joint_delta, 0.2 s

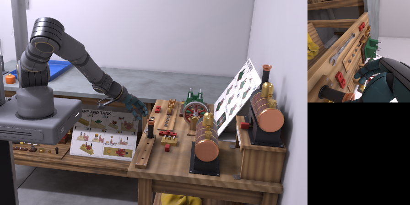R joints 58 48 71 143 16 -30 -123, 442 130 100, 66 -18 -73, 26 97 0, 44, tips 12 11 105, 20 68 105, 5 67 105. Torso joints 584. Base. Camera 654 -1158 636, -12 93 -34, 99 14 4

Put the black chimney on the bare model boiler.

R477556457463478495466499t500500500i500499500m500500500 B500500500
